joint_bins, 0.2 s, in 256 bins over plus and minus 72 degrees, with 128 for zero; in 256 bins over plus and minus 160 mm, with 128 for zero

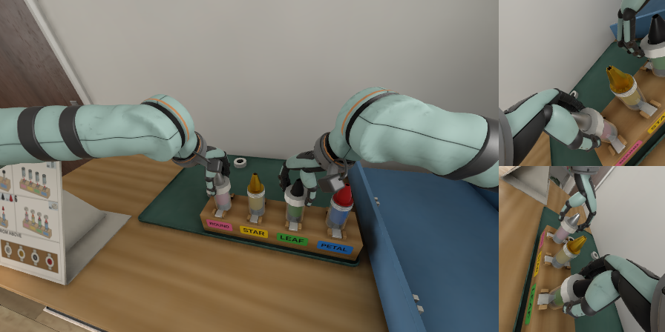R joints 104 49 -60 106 106 -83 57, 513 11 1003, 0 0 -100, 64 77 0, 45, tips 12 9 105, 18 66 106, 3 66 106. L joints 122 82 -88 124 102 -82 92, 518 186 1004, 0 0 -100, -100 9 0, 44, tips 13 -9 105, 18 -66 106, 3 -66 106. Torso joints 149. Base. Head 14 21. Camera 222 23 1275, 79 23 -57, 24 -97 -6

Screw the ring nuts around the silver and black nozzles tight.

135 128 120 132 122 123 157 87 130 150 119 128 113 123 128 120 125 122 132 133 125 131 140 99 86 130 106 119 127 143 124 129 136 126 128 128 128 128 128 128
